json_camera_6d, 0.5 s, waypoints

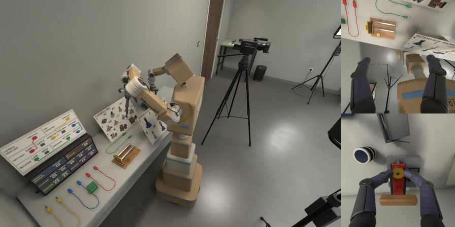R -202 -192 1885, 0 78 63, -66 47 -58, 19, tips 0 -18 145, 0 18 146. L -293 -53 1216, 0 78 63, 30 -60 74, 126, tips 0 75 146, 0 -74 147. Base. Camera 2033, 0 -78 -63
{"right": {"position": [-0.202, -0.192, 1.885], "rotation": [0.752, 0.411, -0.516, -0.660, 0.473, -0.584], "gripper": 0.019, "thumb": [0.000, -0.018, 0.145], "index": [0.000, 0.018, 0.146]}, "left": {"position": [-0.293, -0.053, 1.216], "rotation": [-0.953, -0.187, 0.239, 0.304, -0.598, 0.742], "gripper": 0.126, "thumb": [0.000, 0.075, 0.146], "index": [0.000, -0.074, 0.147]}, "base": [0.000, 0.000, 0.000]}

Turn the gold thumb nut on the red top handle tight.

{"right": {"position": [-0.201, -0.192, 1.884], "rotation": [-0.355, 0.586, -0.729, -0.935, -0.220, 0.278], "gripper": 0.005, "thumb": [0.000, 0.013, 0.127], "index": [0.000, -0.026, 0.117]}, "left": {"position": [-0.293, -0.054, 1.215], "rotation": [-0.953, -0.186, 0.239, 0.303, -0.599, 0.741], "gripper": 0.126, "thumb": [0.000, 0.075, 0.146], "index": [0.000, -0.074, 0.147]}, "base": [0.000, 0.000, 0.000]}
